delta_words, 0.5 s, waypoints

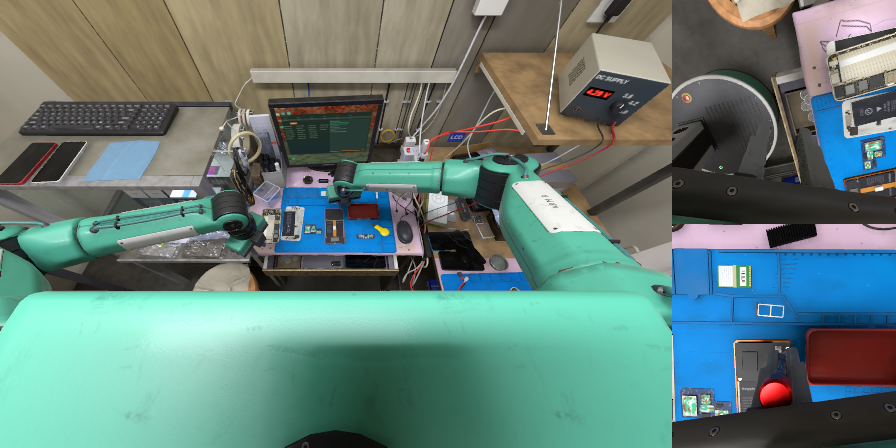R 23 697 491, -4 97 25, 98 0 19, 6. L -236 629 273, -1 100 0, 42 0 91, 27. Base. Head 0 60. Camera 765, 0 87 50, 100 0 0

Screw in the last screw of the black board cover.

R right 3 away 2 ccw 29 close 6 L right 0 tipaway 0 B500500500
